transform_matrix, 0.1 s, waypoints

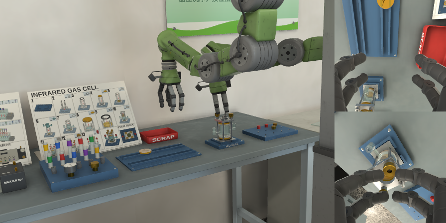R 494 31 131, -7 -12 -99, 85 -53 0, 14, tips 18 -15 131, 18 14 131, -18 10 130, -18 -10 130. L 561 233 179, 0 0 -100, 100 -1 0, 74, tips 19 45 146, 18 -45 147, -18 -45 146, -18 45 146. Base. Camera -702 881 467, 87 -44 -21, -46 -89 -5
right matrix: 0.525 0.848 -0.071 0.494 0.840 -0.530 -0.118 0.031 -0.138 0.002 -0.990 0.131; gripper: 0.014; thumb: 0.018 -0.015 0.131; index: 0.018 0.014 0.131; middle: -0.018 0.010 0.130; ring: -0.018 -0.010 0.130
left matrix: 0.006 1.000 0.005 0.561 1.000 -0.006 0.000 0.233 0.000 0.005 -1.000 0.179; gripper: 0.074; thumb: 0.019 0.045 0.146; index: 0.018 -0.045 0.147; middle: -0.018 -0.045 0.146; ring: -0.018 0.045 0.146
base: 0.000 0.000 0.000

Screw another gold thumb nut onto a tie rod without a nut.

right matrix: 0.719 0.688 -0.099 0.490 0.681 -0.726 -0.097 0.034 -0.139 0.002 -0.990 0.130; thumb: 0.018 -0.016 0.130; index: 0.018 0.014 0.130; middle: -0.018 0.005 0.130; ring: -0.018 -0.005 0.130
left matrix: -0.006 1.000 -0.004 0.562 1.000 0.006 -0.002 0.232 -0.002 -0.004 -1.000 0.179; ring: -0.018 0.046 0.146
base: 0.001 0.000 0.000
